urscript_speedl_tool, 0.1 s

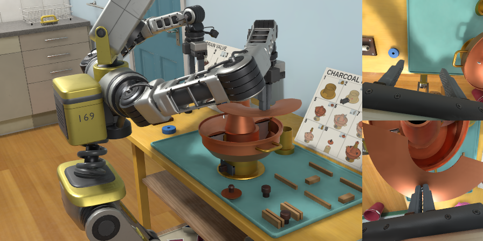R 210 442 1259, 0 100 0, 85 0 53, 4. L 30 444 1651, 0 100 0, 33 0 -94, 79. Base. Camera 712, -2 35 94, 100 6 0

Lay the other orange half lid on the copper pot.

speedl(in_tool([0.076, 0.009, 0.095, 0.01, -0.09, -0.70]), a=5) # right
rq_move(254) # right
speedl(in_tool([0.000, 0.000, 0.000, 0.00, 0.00, 0.00]), a=5) # left
rq_move(73) # left
set_base([0.000, 0.000, 0.00])
